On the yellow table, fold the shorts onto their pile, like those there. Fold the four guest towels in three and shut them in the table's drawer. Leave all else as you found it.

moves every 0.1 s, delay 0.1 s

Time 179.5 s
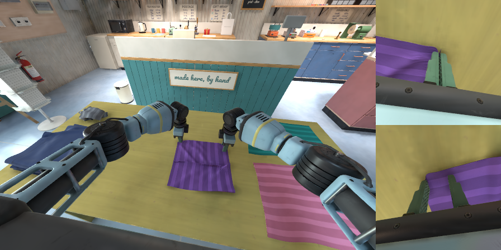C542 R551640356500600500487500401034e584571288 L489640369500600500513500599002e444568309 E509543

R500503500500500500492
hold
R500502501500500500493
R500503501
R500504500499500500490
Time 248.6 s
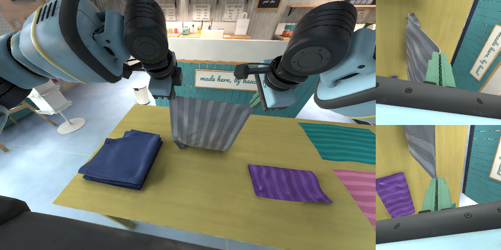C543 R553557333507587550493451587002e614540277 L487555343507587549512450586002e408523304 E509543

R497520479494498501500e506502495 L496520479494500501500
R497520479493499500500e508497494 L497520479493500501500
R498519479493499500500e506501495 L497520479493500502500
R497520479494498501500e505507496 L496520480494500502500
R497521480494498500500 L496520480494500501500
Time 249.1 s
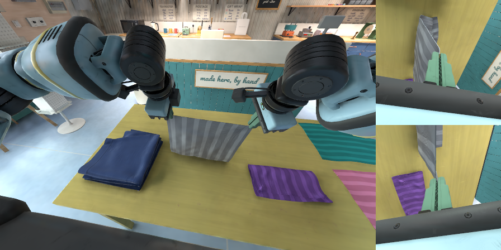C543 R552568321504592539490461592002e618542274 L485566331506592539514461591002e406527304 E509543

R497522479493498500500 L496521479493500501500
R497520480493498500500 L497520479493500501500
R498521480493498500500 L497521480494500501500
R498521480494498500500 L497520480494500501500e498506500
R497521479494499501500 L496521480493500501500
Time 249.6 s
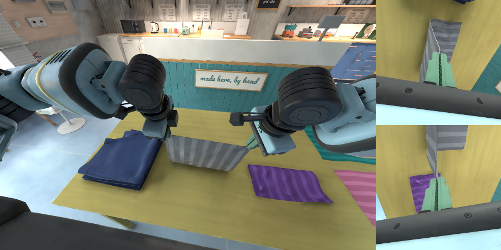C543 R550580310503596528487473595002e619548272 L484577319504596528514472595002e405532304 E509543

R497521479493499501500 L496521480493500501500
R498522480493498500500 L496522480494500501500
R498521481494498500500 L497521481494500501500
R497522481494498500500 L497522481493500501500
R498522481493498500500 L496522480494500502500
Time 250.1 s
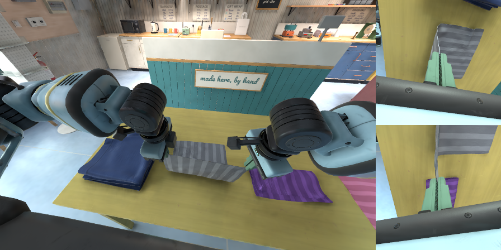C543 R548592299501599517484484597002e620555271 L482589308503599516514484598002e404538305 E509543

R498522481493498500500 L496522481494500502500
R498522481494498500500 L497522481494500501500
R498522481494498500500 L497522481494500501500
R498522481494499500500e501510497 L497521482494500501500e500511500
R498518486495499500500 L497517486495500501500e500508500
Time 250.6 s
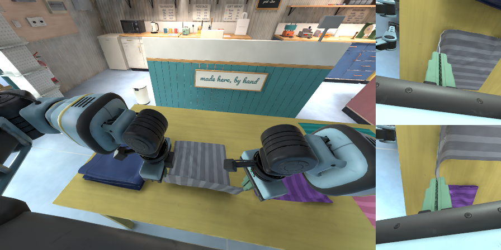C543 R547604288500600505481495598002e621561269 L480602298501600505515495599002e404545305 E509543

R499512490496499500500 L498512490496500501500e500506500
R500506495 L499507495
R500502499
hold
hold
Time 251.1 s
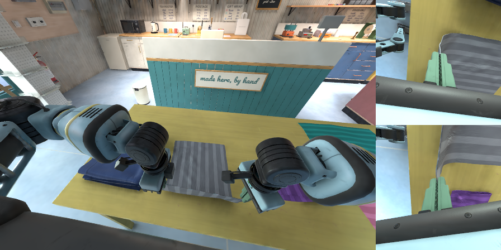C543 R546609284500600500480500598002e621563268 L480606294500600500515500599002e404547305 E509543

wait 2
R501502505 L499501505
R500504510500501500500 L499503510500499500500
R500507515499503500500 L500507516
R500508519500504500500 L500509520500499500500
R500510520500504499500 L500509520500499500500
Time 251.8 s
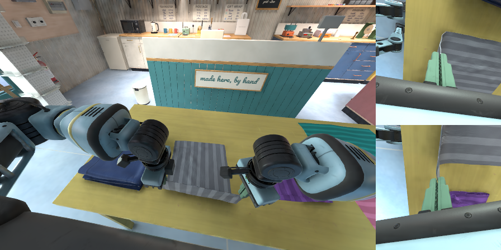C543 R546611289500600500483500598002e620564269 L480608299500600500514500599002e403549305 E509543

R500510520500504499500 L500510520500499500500
R500511519500504500500 L500511519
R500511518500504500500 L501511518500499500500
R500511518500504500500 L501512517
R500512517501504500500 L500513517500499500500
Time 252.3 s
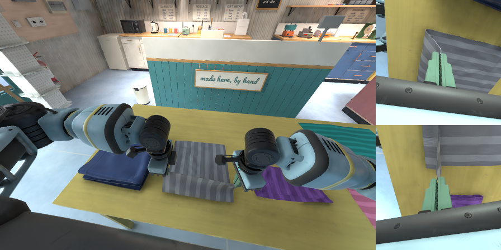C543 R546617300500600499490501600002e616567271 L480614310500600500512500599002e404552305 E509543

R500513515501503500500 L500513516
R500512515500503500500 L501513515
R500513514500503500500 L501514514
R500514514500503500500e495502503 L501515514
R500515514500503500500 L501516514
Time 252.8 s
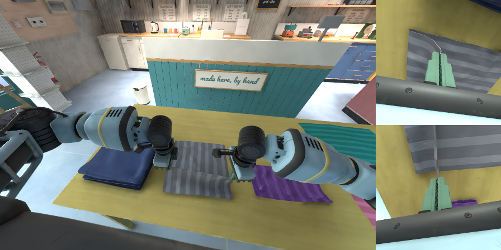C543 R546624308500600500496500600002e613570273 L480622318500600500511500599002e405556305 E509543

R500514514500503500500 L501517513
R500516512500503500500 L500518513e505505501
R500516512501503500500 L500518513
R500517511501503500500 L501518512
R500517510500503500500 L501519510
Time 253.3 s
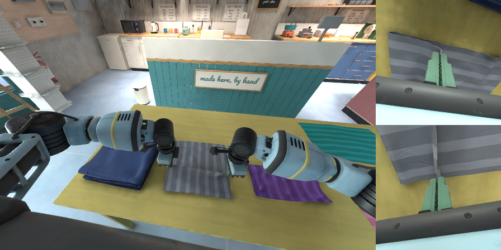C543 R546633316500600500502500600002e610573274 L480632326500600500511500599002e409560306 E509543

R500513508500503500500 L501515508
R500509505 L500511505
R501508501 L500506503
R500502501
hold
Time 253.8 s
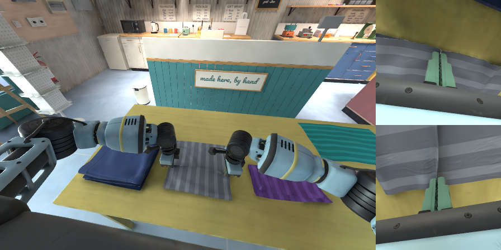C543 R546638319500600500505500600002e608575274 L480638329500600500511500599002e410563306 E509543

hold
hold
R500501502500501500518 L501501502500499500518
R500502505 L501502504
R500502506500502501500 L502503505
R500501505 L502503504
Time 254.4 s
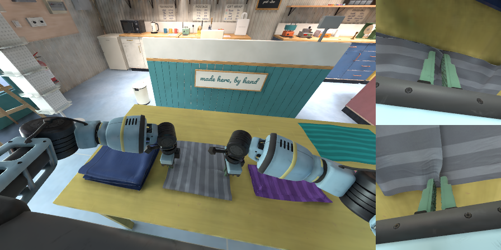C543 R546639320500600500506500600020e607576275 L481639330500600500510500599020e411563306 E509543

L501502502
R500500501
hold
hold
R501501504 L500500503
R502501509501501500500 L500500507
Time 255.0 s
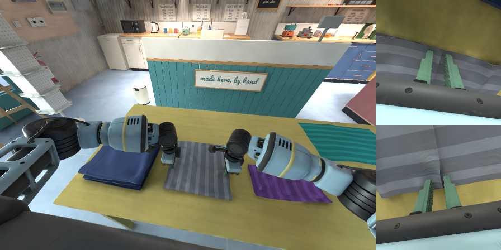C543 R546639321500600500507500600020e607576275 L481639331500600500510500599020e412563306 E509543

R502500515 L500500511
R502500519500501500516 L501500514500501500516
R502500519 L502500515
R502499518500501499500e491495509 L502499515
R502495518e492493509 L501495515
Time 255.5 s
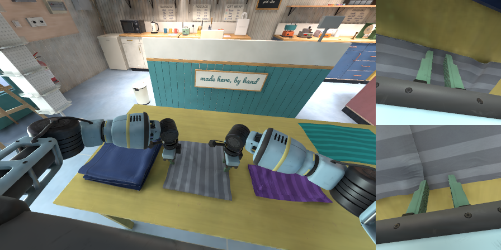C543 R547639330500600500509500600036e603575278 L481639338500600500511500599020e415563307 E509543

R501490517e493493507 L501490515
R501486516500501500500e494492506 L502486516
R501485515e494491507 L503485515
R501487515500501500500 L502487515
R501489517 L503490516e510492504
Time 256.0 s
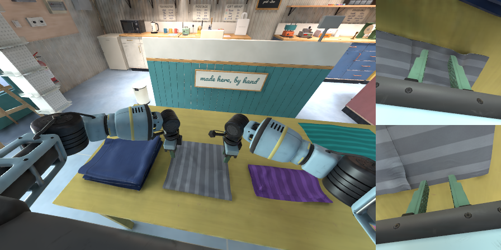C543 R548632340500600500511500599036e598570282 L482632347500600500511500599036e418560308 E509543

R501494518 L503494517
R502499518 L502499517
R501501518 L503501518
R501500519 L503501519
R502501520 L503502519
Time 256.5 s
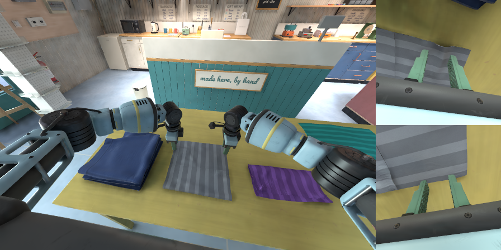C543 R548631349500600500511500599036e591568286 L484631356500600500511500599036e425559310 E509543

R502502520 L503503518
R501502516 L503503515
R501502512 L502502511
L501501506
R500500502
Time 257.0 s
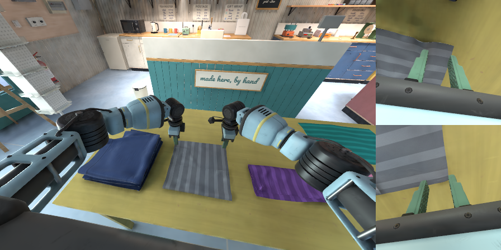C543 R549632357500600500511500599036e583568289 L485632364500600500511500599036e432561311 E509543

hold
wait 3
L500500501
hold
hold
hold
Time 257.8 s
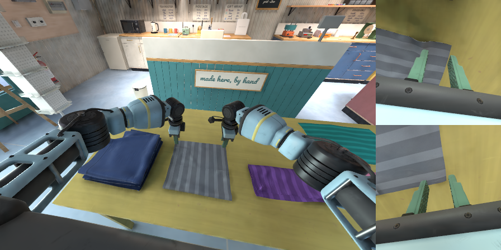C543 R549632357500600500511500599036e583567289 L485632364500600500511500599036e432561311 E509543

R500505498 L501505500
R499510497 L501509500
R499513497 L501511499500500501500
R499512497 L501511499
R499512496 L501512499
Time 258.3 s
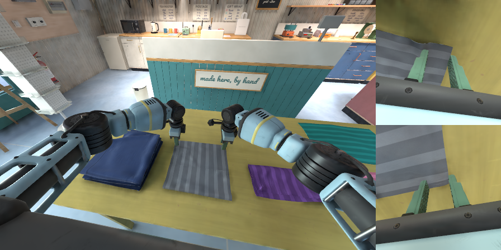C543 R549637356500600500511500599036e583570288 L485636364500600500511500599036e434563310 E509543

R500511497 L501511499
R500507498
R500503499 L500502500
hold
hold
L500501500
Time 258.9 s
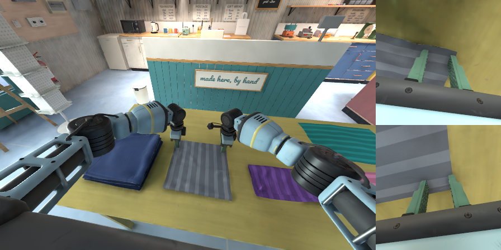C543 R549640355500600500511500599036e583572287 L486639364499600500511500599036e434565310 E509543

R500501500 L500502500
R500502500500500500491 L500502500500500500491
hold
L500501500
R500502501 L500502500
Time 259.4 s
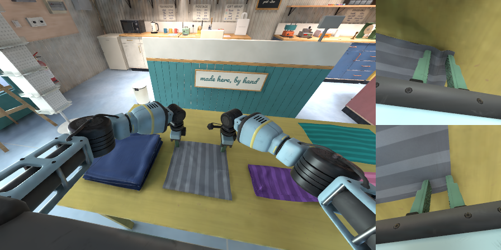C542 R549640355500600500511500599027e583572287 L485640364499600500511500599027e435565310 E509543

R500503501500500500490 L500503500500500500490
R500503500
hold
hold
R500504500500500500491 L500503500499500500491
hold
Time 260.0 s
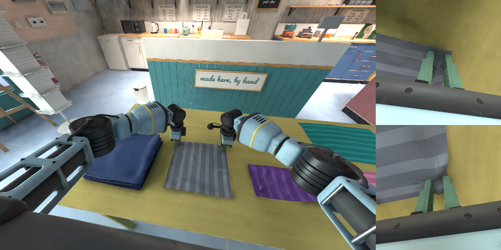C542 R549641355500600500511500599011e583572288 L486640364500600500511500599011e435565310 E509543

R501503500
L499502500500500500500
R501503500500500500495 L499503500500500500495
hold
hold
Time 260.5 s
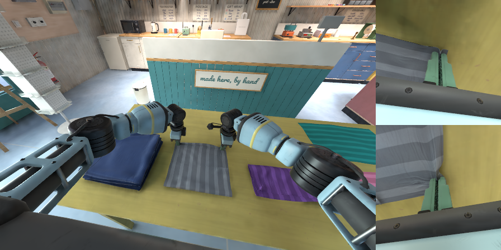C542 R549641355500600501511499599002e583572288 L486640364500600500511500599002e435565310 E509543

L500502500
hold
L499503500
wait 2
R501498499 L499498499
R501492497 L499492497
R501485495 L499485496
R500481493499500500500 L498481493
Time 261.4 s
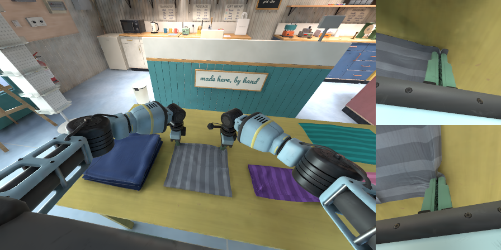C543 R549638354500600501511499599002e586571287 L486638362500600500511500599002e432563310 E509543

R500483490 L498483490
R499486488 L497486488
R499488486 L497487485
R499489484 L497487483
R499489481500499500500 L496488481
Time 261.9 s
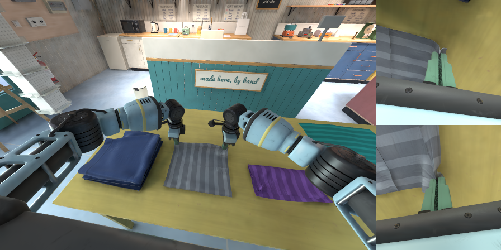C543 R548629348500600500511500599002e593569285 L485629356500600500511500599002e424559310 E509543

R498490479 L496490480e484492498
R498492478 L496491479e485492498
R498493477e514497494 L496492478e485494497
R498495477 L496495478e486497497
R498497478499499500500 L496497479e488498497
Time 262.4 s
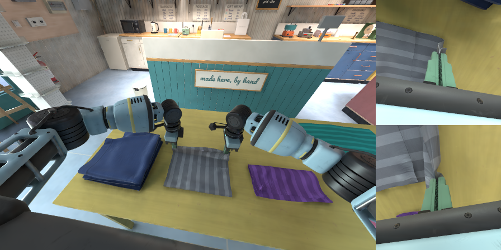C543 R547624335500600501510499599002e602569281 L483623343500600500511500599002e416556309 E509543

R498501479 L496500479
R498502480499499499500 L497501480
R498505480499498499500 L496505479
R498507480 L496507479500500500500
R499509480500498500500 L496509479
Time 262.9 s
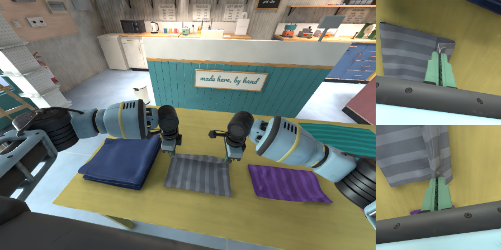C543 R545625326500600500507500600002e606571278 L482624333500600500511500599002e410557307 E509543

R499510480 L497510480
R499511481499498500500 L497512481
R499512481 L496513481
R498512482500498499500 L496512482e496503498
R499513483500498499500e504504495 L497513482
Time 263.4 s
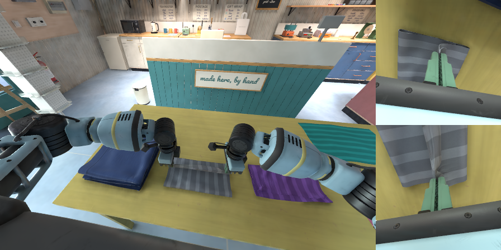C543 R544630315499600500504500600002e609575274 L481630322500600500511500599002e407560305 E509543

R499514484e504504495 L497514484
R499515485500498500500 L497515485
R499513488 L497514488
R500509492 L498510492
R501506496 L498506496
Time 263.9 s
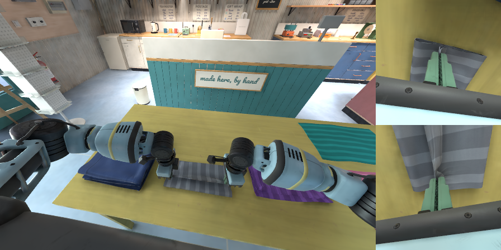C543 R543637307500600500501500600002e611578271 L480637315500600500511500599002e406564304 E509543

hold
L499501500
hold
R501501499499499500518 L499501500500500500517
R501502497499498499500 L499502498
R499503496500498499500 L499503496
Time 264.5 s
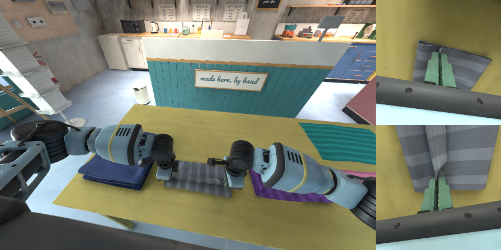C543 R544638306500600500500500600018e611578270 L480638314500600500511500599011e406564303 E509543

R498503495500497500500 L499503495500499501500
R499503495500497500500 L499502495
R500502496 L500501496
hold
hold
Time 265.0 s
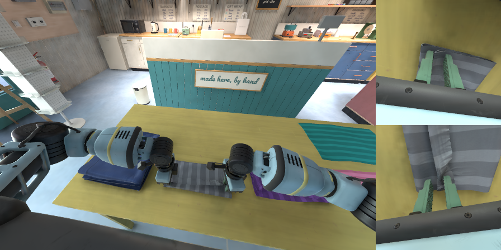C543 R543639304500600500496500600020e611578270 L479639311500600500510500599019e406565303 E509543

hold
R499500495500499500500 L500501495
R497500490500498500500 L499501490
R496501484500497500500 L499500485
R496501480500497500500 L499500481500501500500
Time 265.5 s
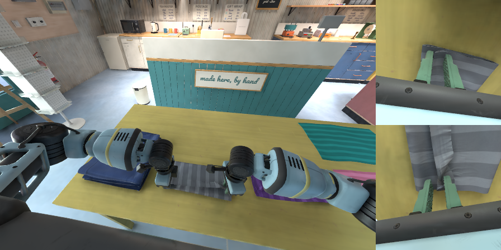C543 R542639300500600500494500600020e612579269 L479639307500600500510500599019e405566303 E509543

R497500480500497501497 L498500481
R498500482499496501519 L498500483500500499521
R499500486499496500500e503498498 L498500488
R500500489500496500500 L497500492
R501499493500494500500 L496499496
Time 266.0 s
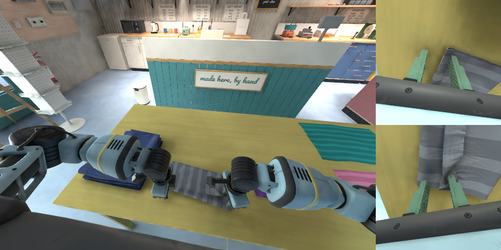C543 R541639291500600500487500599039e614580267 L478639300500600500511500599040e403567301 E509543

R501497495500492500500 L495497498
R502494497500492500500 L495494499500499500500
R503492497500492500500 L495491500
R504489498500492500500 L496489500500499500500
R505486498500492500500 L496487499
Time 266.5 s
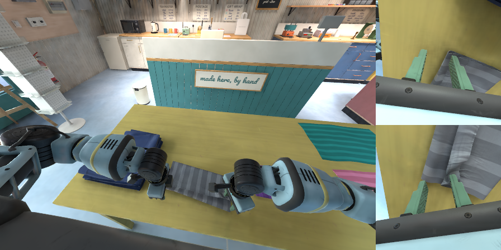C543 R543635289500600500472500596039e616577267 L475635299501600500509500600040e400565300 E509543

R506484498500492500500 L495484499500499500500
R507482499500492500500 L495482500e495488500
R508480499500491500500 L495480500500499501500e495486501
R509479500500491500500 L495479499500499501500e495487500
R510477501499492500500 L495477500500499500500e494487499
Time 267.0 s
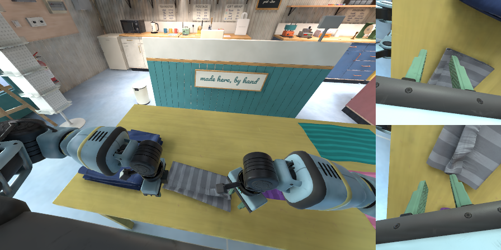C543 R547625289500600500456500590039e620571266 L473625299500600500508500600040e397559300 E509543

R510477501499492500500 L495478499499499500500
R509481501500493500500 L496481500500499500500
R507486501500496500500 L497485500500499500500
R504493501500498500500 L499492500
hold
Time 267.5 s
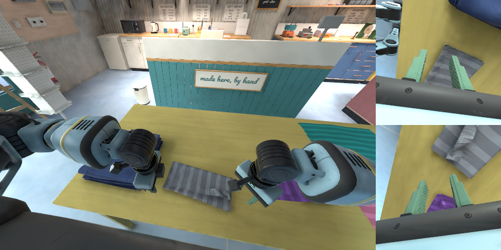C542 R551616289499600500447500585039e624565265 L471616298501600500506500600040e394554300 E509543

R500500500
hold
R500500500500499500478 L500500500500500500478
R500500500500496500500 L500500501
R500500500500493500500 L501500502500501500500
R500500501500488500500e499495502 L503501503
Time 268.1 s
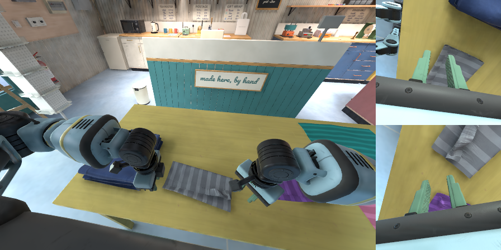C543 R551616289499600500444500583018e624565265 L471616298500600500506500600018e395554300 E509543

R499500501500483500500 L504501504500501500500
R499500502500482500500 L504501504500502500500
R499500502500482500500 L504501504
R499500502500482500500 L504501504500501500500
R499500502500482500500 L504501504500502500500
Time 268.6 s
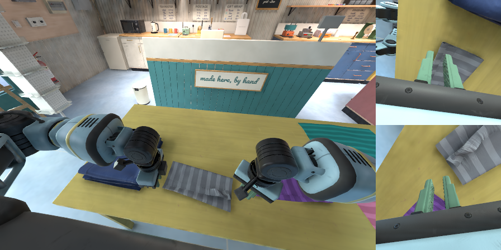C543 R550616290500600500421500561017e623563266 L473616301500600500509500600018e397554301 E509543

R499500502500482500500 L505502504
R498500502500482500500 L504502504500501500500
R498500502500482500500 L504502504500502500500
R498500503500483500500 L504503503
R498500503500482500500e498495504 L504503503500501500500
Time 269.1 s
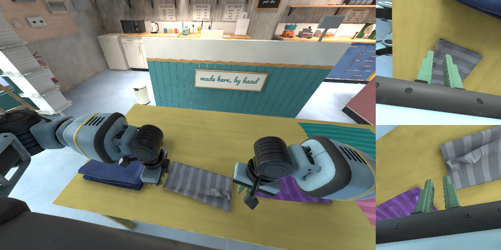C543 R549616291500600499405500530017e622563267 L476617303500600500512500599018e399555302 E509543

R498500503500482500500 L504503504500502500500
R497500503500483500500 L504503504
R497500503500482500500 L504503504501501500500
R498500503500482500500 L504503504501502500500
R497500503500482500500 L504503503
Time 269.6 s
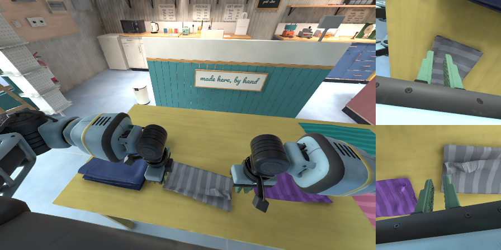C543 R548616293500600499400500496017e621561269 L478619305500600500515500599018e402556303 E509543

R497500503500482500500 L504503503500501500500
R497500503500483500500 L504503504500501500500
R497500503500483500500 L504504504500502500500
R497501503500482500500e497495504 L505504503
R497502504501482500500 L505504503500501500500
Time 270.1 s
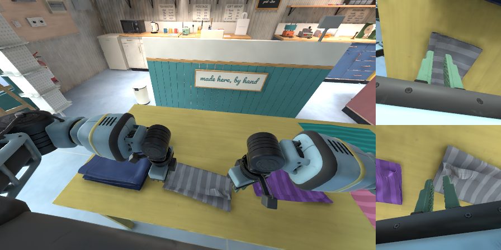C543 R546616295500600499407500463017e619560271 L480621307500600500518500598018e404557304 E509543

R496503504501482500500 L504504504
R495505504500482500500 L504505504500501500500
R495507504500482500500 L504506503
R495509505500482500500 L504507503500501500500
R494510505500483500500 L504507504500501500500
